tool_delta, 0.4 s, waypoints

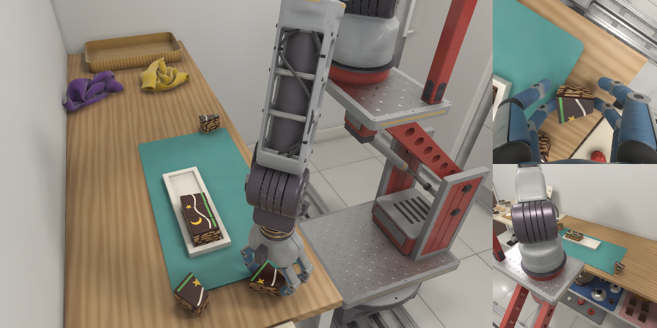R 54 616 445, 3 99 13, 78 6 -62, 70, tips 18 -43 147, 18 43 147, -18 35 147, -18 -35 147. Base. Camera 651, 0 62 78, 100 0 0

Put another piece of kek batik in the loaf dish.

R501500496500501500499t500499500i500500500m500485498r500515498 B500500500
